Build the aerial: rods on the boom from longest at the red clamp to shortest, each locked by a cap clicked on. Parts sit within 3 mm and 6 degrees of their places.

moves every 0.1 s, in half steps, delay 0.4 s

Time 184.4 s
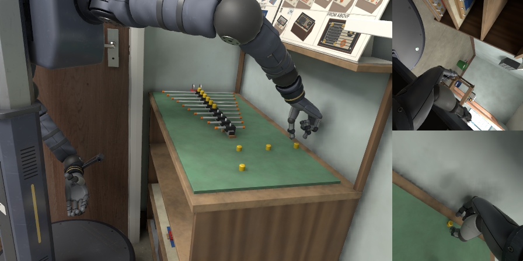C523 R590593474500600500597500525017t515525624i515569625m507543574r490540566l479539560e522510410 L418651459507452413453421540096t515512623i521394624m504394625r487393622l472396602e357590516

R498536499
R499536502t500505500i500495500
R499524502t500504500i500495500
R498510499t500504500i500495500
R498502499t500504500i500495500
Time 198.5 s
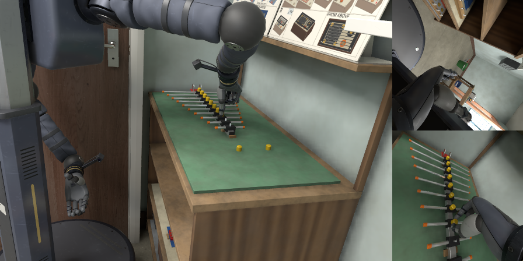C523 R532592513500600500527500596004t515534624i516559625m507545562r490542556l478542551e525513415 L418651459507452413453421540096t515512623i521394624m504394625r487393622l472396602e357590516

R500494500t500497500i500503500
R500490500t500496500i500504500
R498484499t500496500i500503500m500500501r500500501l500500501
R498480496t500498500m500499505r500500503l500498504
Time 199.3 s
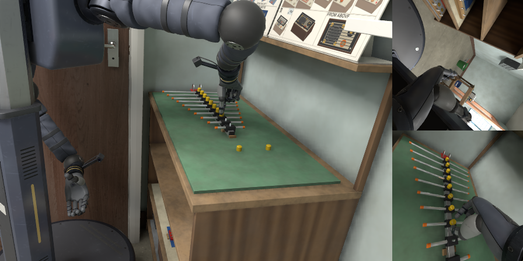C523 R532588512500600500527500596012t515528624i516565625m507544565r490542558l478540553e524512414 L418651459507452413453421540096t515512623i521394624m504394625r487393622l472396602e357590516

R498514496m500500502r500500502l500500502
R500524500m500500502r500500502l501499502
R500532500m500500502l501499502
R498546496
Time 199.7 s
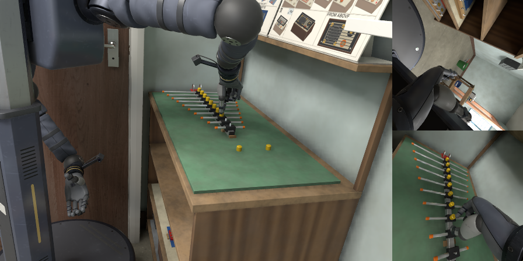C523 R531588508500600500527500596012t515528624i515566625m506545571r491540565l478540557e522510410 L418651459507452413453421540096t515512623i521394624m504394625r487393622l472396602e357590516

R497546493i500505502m500500501
R497544490i499508503m500499501
R495544489i499509504
Ri499511504
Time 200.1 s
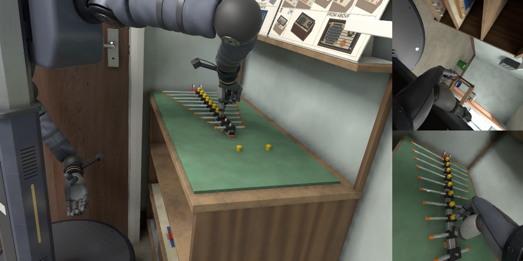C523 R532590509502600504527496596009t515528624i516560623m507544573r491540566l479539560e523511411 L417651458507452412453421539096t515512623i521394624m504394625r487393622l472396602e357590516

R495540489t500497500i498517505
R495518489i498519505
R498494489t500497500i498520504
R504484491i499518502
R515478486
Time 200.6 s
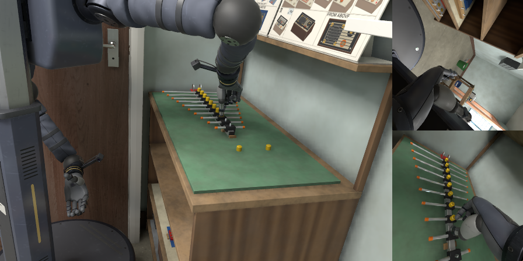C523 R532590509501600504527496596011t515526625i516561624m507543574r491540566l479539560e522511411 L417651458507452412453421539096t515512623i521394624m504394625r487393622l472396602e357590516

R532480462i501494499
R551486436i501490499e472478457
R563494422i501491499e466478455
R569498422e468482462
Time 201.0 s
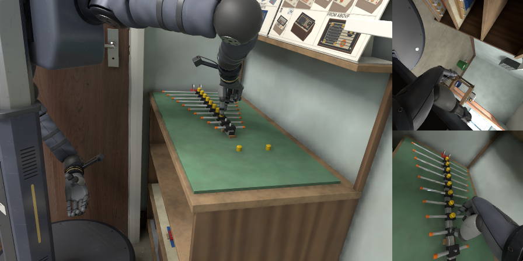C523 R533587506500600500527500596022t515525624i514580627m507543574r491540566l479539560e521509408 L418651459507452413453421540096t515512623i521394624m504394625r487393622l472396602e357591517

R570502420i500498499
R567500420
R566502419
R565504424
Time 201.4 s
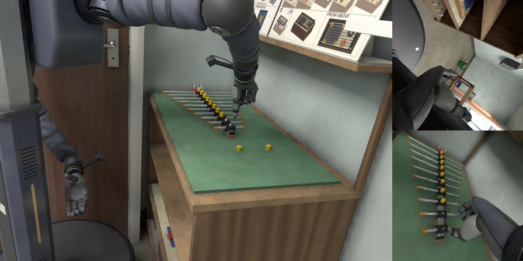C523 R546585491500600500527500596018t515524624i515570626m507543574r491540566l479539560e514504400 L418651458507452412453421540096t515512623i521394624m504394625r487393622l472396602e357590516

R554520435
R540534455
R521536478
R506528495
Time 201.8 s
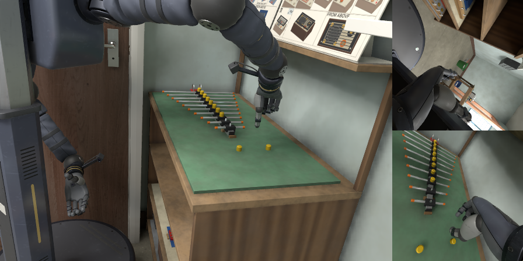C523 R560585473500600500527500596017t515524625i515569625m507543574r491540566l479539560e510503395 L418651459507452413453421540096t515512623i521394624m504394625r487393622l472396602e357590516

R498514499
hold
hold
hold
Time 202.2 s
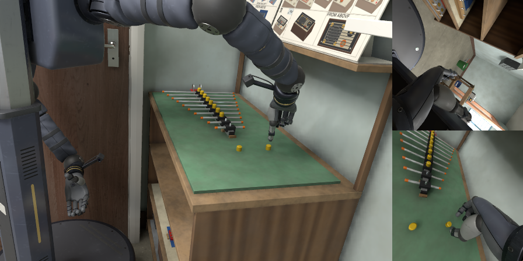C523 R566593467500600500527500596017t515524625i515569625m507543574r491540566l479539560e511505397 L418651459507452413453421540096t515512623i521394624m504394625r487393622l472396602e357590516

R499520502t500504500i500497500
R499536502t500505500
R500534500t500505500i500497500
R501522498501500498500t500505500i500496500
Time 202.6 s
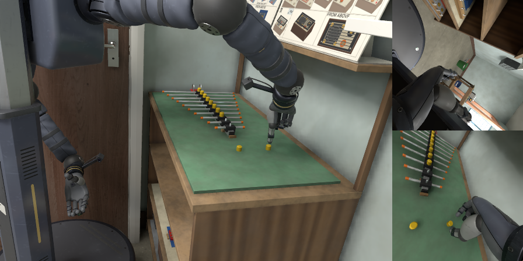C523 R565593467500600500527500596017t515524625i515569625m507543574r491540566l479539560e511505397 L418651459507452413453421540096t515512623i521394624m504394625r487393622l472396602e357590516

R498512499t500504500
Rt500505500i500496500
R499500502t500505500i500496500
R499496502t500505500i500496500
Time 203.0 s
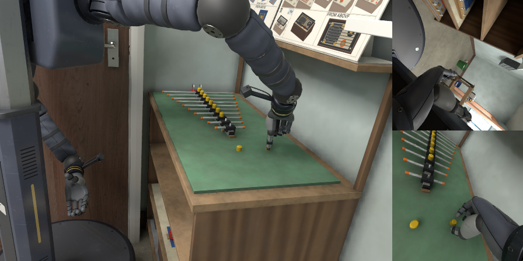C523 R565600467500600500527500596008t515531625i516565625m507543574r491540566l479539560e513506399 L418651459507452413453421540096t515512623i521394624m504394625r487393622l472396602e357590516

R500484500t500502499i500499499
R499466502t500505498i500495498m500500499r500500499l500500499
R489444512t500509496i501491497m500500497r500500497l500500497
R477432525t501511496i502490497l501500497
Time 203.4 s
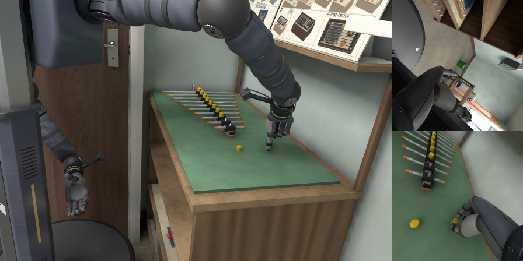C523 R565599467500600500527500596003t515534625i515562626m507543574r491540566l479539560e514506399 L418651459507452413453421540096t515512623i521394624m504394625r487393622l472396602e357590516

R459446547m500500497r499500497
R442472567m500500497r499500497l501501497e500496500
R435490576t501509497i501490497m500500497
R434496578m500500497r500500497l500500498
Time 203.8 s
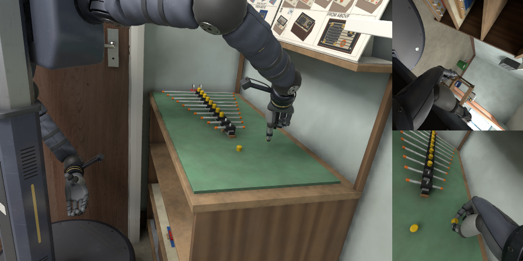C523 R562587471501600500527499596002t515536624i516562625m507544571r491540563l479539557e510503396 L418651459507452413453421540096t515512623i521394624m504394625r487393622l472396602e357590516

R432500577500500503500m500500497r500501497l500500498
R433502575
R439506567m500500497r500501497l500501498
R448510559
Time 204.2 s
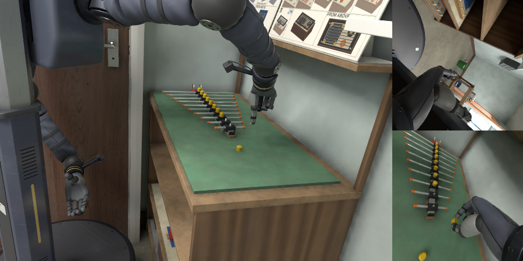C523 R548585487500600500527500596002t515536624i516561625m507544568r490540560l479540554e512503398 L418651459507452413453421540096t515512623i521394624m504394625r487393622l472396602e357590516

R466516537
R486518517m500501498r500501499l500501499
R495510504
R499502502
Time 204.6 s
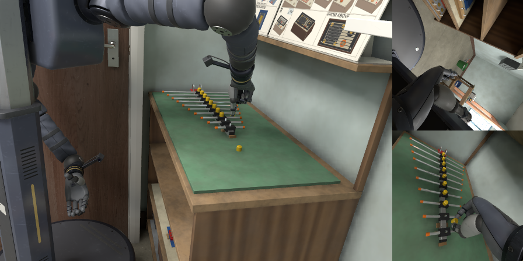C523 R537586500500600500527500596002t515536624i515561625m507544565r490541557l478540552e518506404 L418651459507452413453421540096t515512623i521394624m504394625r487393622l472396602e357590516

R500500500
hold
hold
hold
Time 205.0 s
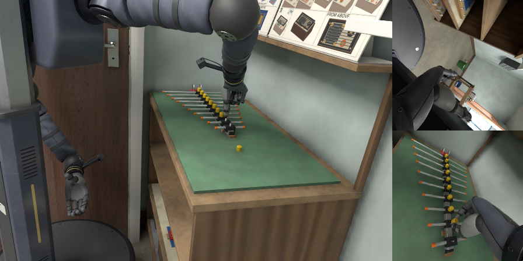C523 R535589502500600501527500596003t515536624i515561625m507545563r490542556l478541551e519508406 L418651459507452413453421540096t515512623i521394624m504394625r487393622l472396602e357590516

hold
hold
R500500500
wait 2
R501502498501500498500
R501504496506500495500
R498506496506500495500
R498508496
R498508499
R500510500
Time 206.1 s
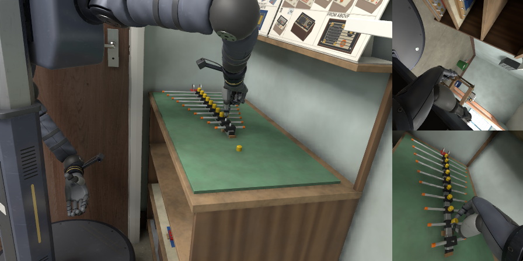C523 R535589502501600501527498596003t515536624i515561625m507545563r490542556l478541551e519507406 L418651459507452413453421540096t515512623i521394624m504394625r487393622l472396602e357590516

R500510500
R500508500
R500506500
hold
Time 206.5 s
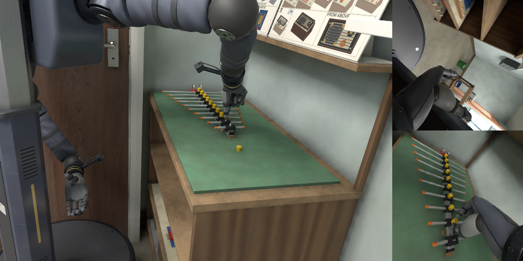C523 R535591501502600504527496596003t515536624i515561625m507545563r490542556l478541551e519507406 L418651459507452413453421540096t515512623i521394624m504394625r487393622l472396602e357590516

hold
R500500500t501507498i501492498r500501499
R500498500t500502499i500497499r500501500
Rt500499500i500501500r500499500
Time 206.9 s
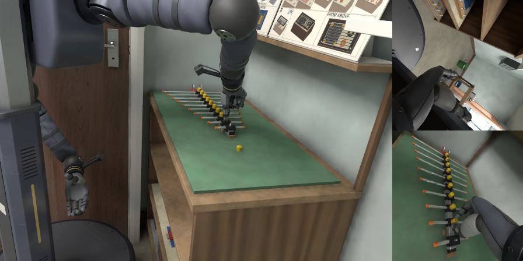C523 R535592501502600504527496596003t515536624i515561625m507545563r490542556l478541551e519508406 L418651459507452413453421540096t515512623i521394624m504394625r487393622l472396602e357590516

R500498500t500498500i500502500r500499500
R500496500t500498500i500503500
R500490500t500498500
R500484500t500497500i500501500m500500501r500500501l500500501
R498478496t500496500m500499505r500499502l500500503
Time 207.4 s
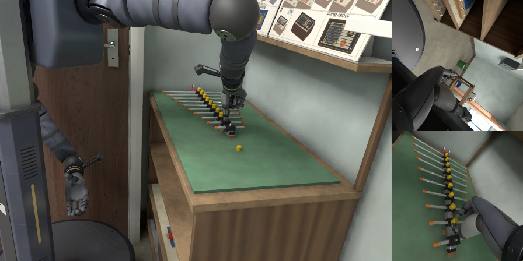C523 R535592501502600503527496596005t515534624i515563625m507545563r490542556l478541551e519508406 L418651459507452413453421540096t515512623i521394624m504394625r487393622l472396602e357590516

R497484483m500499506r500499506l500499503
R497492473r500499504l501498505
R496500478l500499503
R497504488t500499501m499500502r500500502l500500503
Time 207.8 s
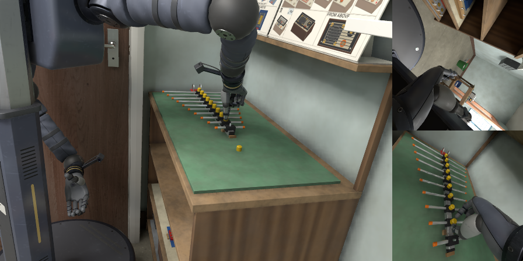C523 R535589501502600504527496596009t515531624i515565625m507544564r490541557l478541552e518507405 L418651459507452413453421540096t515512623i521394624m504394625r487393622l472396602e357590516

R498514496l500500502
R500524500i500501500m500500502r500500502
R500534500m500500502r500500502l501500501
R500546497m500500502r500500502l501500501
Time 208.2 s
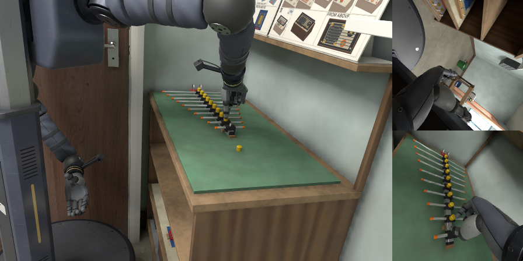C523 R534588497502600504527496596011t515529624i515565625m507544569r490540561l478540556e516504402 L418651458507452412453421540096t515512623i521394624m504394625r487393622l472396602e357590516

R497546493i499505503m500500502r500500502
Ri498508504m500500502l500499501
Ri498510505m500500502
Ri498511505m500500502
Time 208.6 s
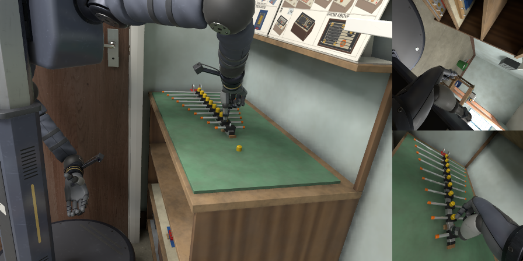C523 R534590498504600507527492596009t515528625i516560622m506543571r490540564l479540558e517505403 L417651458507452412453421539096t515512623i521394624m504394625r487393622l472396602e357590516

R498540489t500497500i498516505
R498520489i498518504
R500496490i498520503
R503484492493498503500i499518502
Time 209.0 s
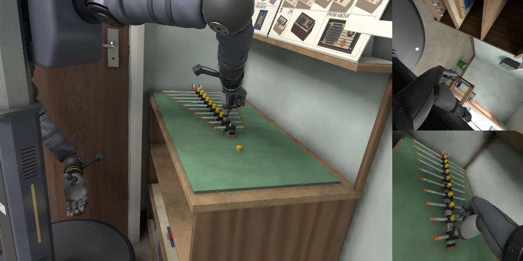C523 R534590498504600508527491596008t515528625i516559623m506543574r490540566l479539559e517505403 L417651458507452412453421539096t515512623i521394624m504394625r487393622l472396602e357590516

R505478486497494500500i499508500e486492485
R508480459497488500500i500494499e474482474
R515486432496482502500i501490499e466474468
R520494418496478502500i501492499e461474465
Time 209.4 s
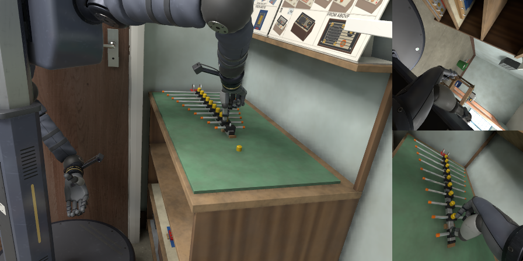C523 R534588496502600504526495596021t515525625i514578627m507543574r490540566l479539559e515504401 L418651459507452413453421540096t515512623i521394624m504394625r487393622l472396602e357591516

R521498416499476502500e460488466
R522500415499474502500i500498499
R520502414497474500500
R517514426497476500500
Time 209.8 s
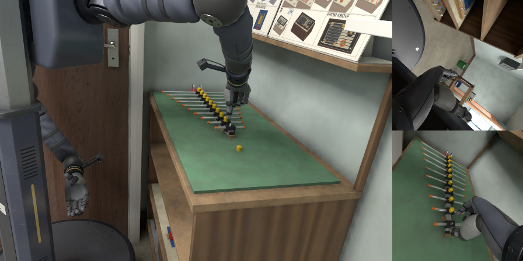C523 R536585485501600502517498599018t515525625i515572626m507543574r490540566l479539559e508499394 L418651458507452413453421540096t515512623i521394624m504394625r487393622l472396602e357590516

R513532445499482502500
R508538469499490502500
R503532490
R498518499
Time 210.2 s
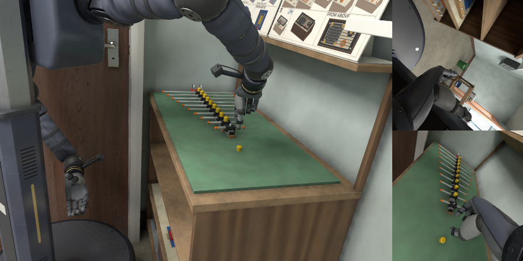C523 R541586465500600501497499600016t515525625i515569625m507543574r490540566l479539559e501500388 L418651459507452412453421539096t515512623i521394624m504394625r487393622l472396602e357590517

hold
R500500500
hold
Rt500503500i500499500
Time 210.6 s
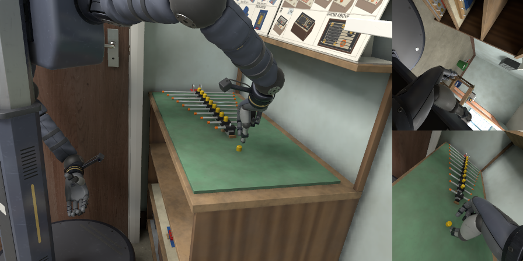C523 R542593461499600500492499600016t515525625i515569625m507543574r490540566l479539559e502502389 L418651459507452413453421540096t515512623i521394624m504394625r487393622l472396602e357590516

R500512500t500506500i500495500
R497530500498500499500t500506500
R500534500t500506500i500495500
R500526500t500506500i500495500
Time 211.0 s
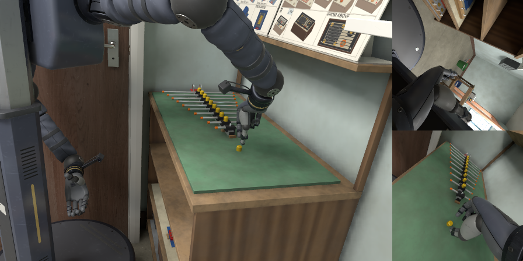C523 R542593461499600500492500600016t515525625i515569625m507543574r490540566l479539559e502502389 L418651459507452413453421540096t515512623i521394624m504394625r487393622l472396602e357590516

R500514500t500505500i500495500
Rt500506500i500495500
R498502499t500504499i500497499
Rt501508497i501493497m500500498r500500499l500500499
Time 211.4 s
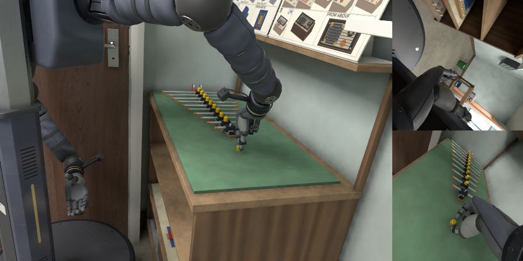C523 R542599461500600500492500600005t515533625i515563625m507543574r490540566l479539559e504504391 L418651459507452413453421540096t515512623i521394624m504394625r487393622l472396602e357590516

R500492500t502512496i502488496m500500497r500500497l501500497
R500476500t502511496m500500497
R497454508500502500500t501512496m500500497r500500497l501501497
R494436518500506500500m500500497r500500497l501501497
